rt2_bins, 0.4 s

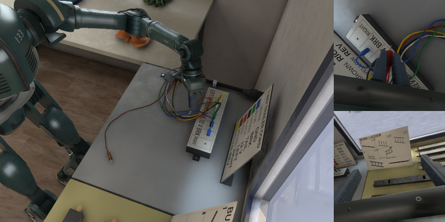R 369 -453 433, 89 30 -34, 28 -95 -9, 110. L 579 304 120, 23 -20 -95, -63 72 -30, 11. Base. Camera 806 -364 919, -28 58 -77, 87 48 4

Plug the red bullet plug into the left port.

0 128 128 128 128 128 128 0 142 202 126 180 97 81 255 128 128 128
